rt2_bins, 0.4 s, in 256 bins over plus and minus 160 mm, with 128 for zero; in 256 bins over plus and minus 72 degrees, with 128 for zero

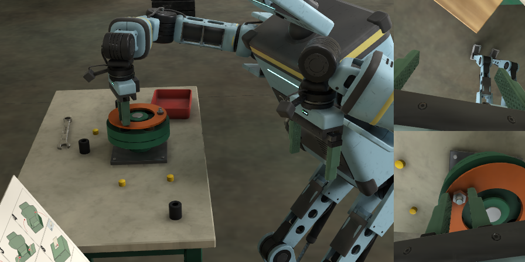R 551 -207 134, 0 -1 -100, -7 -100 1, 25. L 362 393 250, 0 0 -100, 0 -100 0, 110. Base. Camera 993 1224 817, -38 -82 -44, -90 43 -2

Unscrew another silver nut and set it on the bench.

0 128 128 128 128 127 46 197 128 128 128 128 128 128 0 128 128 128
